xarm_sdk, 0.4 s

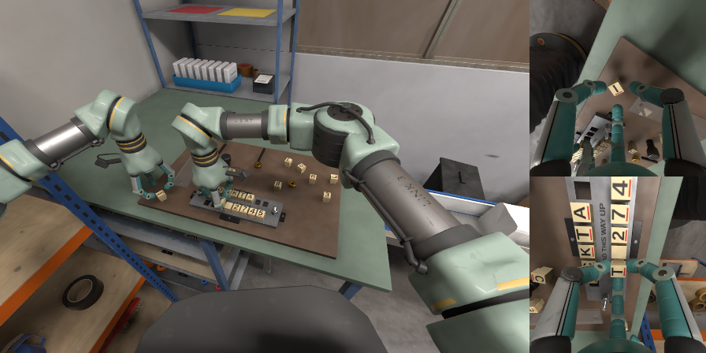R 489 104 959, -1 -4 -100, -66 75 -3, 18, tips 0 -19 147, 17 11 147, -11 6 146. L 540 289 968, 0 0 -100, 75 66 0, 39, tips 0 27 147, 24 -14 147, -23 -14 147. Base. Head -3 45. Camera 109 -3 1427, 70 -4 -71, -6 -100 0
right.set_servo_cartesian([489.1, 103.8, 958.8, -178.5, -2.0, -138.4])
right.set_gripper_position(109)
right.move_thumb(0.0, -18.5, 147.1)
right.move_index(17.2, 10.9, 146.5)
right.move_middle(-10.8, 6.1, 146.4)
left.set_servo_cartesian([539.6, 288.6, 967.6, -179.9, 0.2, 131.1])
left.set_gripper_position(231)
left.move_thumb(0.0, 27.5, 146.8)
left.move_index(23.7, -13.6, 146.9)
left.move_middle(-23.4, -13.7, 146.8)
base.move(0.0, 0.0, 0.0)
head.move(-3.4, 44.8)

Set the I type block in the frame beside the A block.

right.set_servo_cartesian([489.5, 104.7, 953.0, -178.5, -2.0, -138.4])
right.set_gripper_position(19)
right.move_thumb(0.0, -13.9, 145.1)
right.move_index(13.1, 6.0, 144.5)
right.move_middle(-8.8, 6.1, 145.4)
left.set_servo_cartesian([539.2, 289.0, 943.7, -179.9, 0.2, 130.9])
left.set_gripper_position(147)
left.move_thumb(0.0, 19.6, 146.8)
left.move_index(17.2, -9.7, 147.0)
left.move_middle(-16.8, -9.6, 146.9)
